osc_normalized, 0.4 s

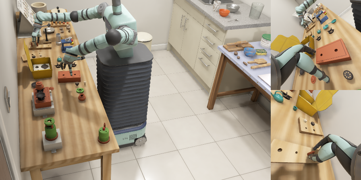R 608 -297 49, 0 0 -100, 62 79 0, 10, tips 13 24 105, 13 55 105, 6 37 62. L 451 251 104, -1 0 -100, -37 93 0, 81, tips 13 10 103, 18 -89 104, 3 -90 105. Base. Camera 630 1899 1164, -30 -75 -59, -94 33 7

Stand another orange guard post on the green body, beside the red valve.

[0.000, -0.002, -0.014, 0.000, 0.000, 0.000, 0.94, -0.001, 0.038, 0.000, 0.000, -0.032, 0.000, 0.000, 0.000, 0.000, 0.000, 0.000, 0.000, 0.000, 0.000, 0.000, -1.00, 0.000, 0.000, 0.000, 0.000, 0.000, 0.000, 0.000, 0.000, 0.000, 0.000, 0.000, 0.000]
